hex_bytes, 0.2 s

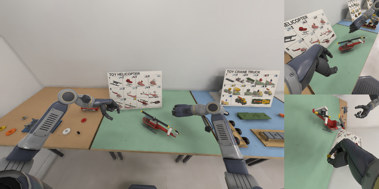R 236 524 425, -7 75 66, -99 2 -13, 2, tips 15 35 124, 16 60 125, 7 44 70, -10 41 62, -21 39 56. L -156 435 338, 44 86 -26, -56 3 -83, 23, tips 16 -20 124, 15 -74 125, 7 -43 74, -10 -40 66, -21 -39 59. Base. Camera 601, 0 64 77, 100 0 0

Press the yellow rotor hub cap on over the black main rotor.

75F93C6CF7527F0762FFF800800800800800800800800800800800800800800800800800800800800800C20800800800800800800800800800800800800800800800800800800
